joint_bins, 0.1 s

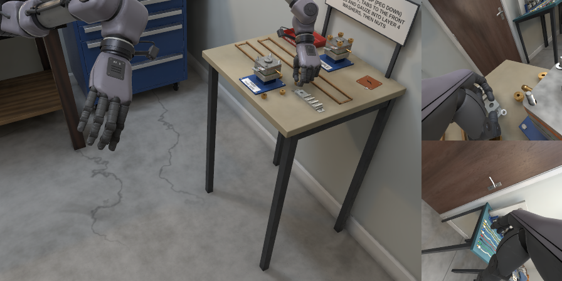R joints -17 26 135 159 94 -157, 339 -368 291, -13 -48 -87, 90 -42 10, 96, tips 15 -12 123, 26 105 124, 5 106 125, -16 106 122, -40 102 103. L joints -17 33 75 91 -42 -75, 294 401 29, 4 -18 -98, -84 52 -13, 9, tips 15 -29 109, 22 -63 110, 5 -44 74, -11 -40 66, -27 -37 60. Torso joints 734. Base. Camera 911 -647 797, -53 53 -66, 69 72 3

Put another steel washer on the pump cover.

128 128 128 128 128 128 255 128 128 128 128 128 128 128 128 128 128 128 128 128 128 128 133 124 120 124 124 121 24 128 128 128 128 128 128 128 128 128 128 128 128 128 128 128 128 128 128 128
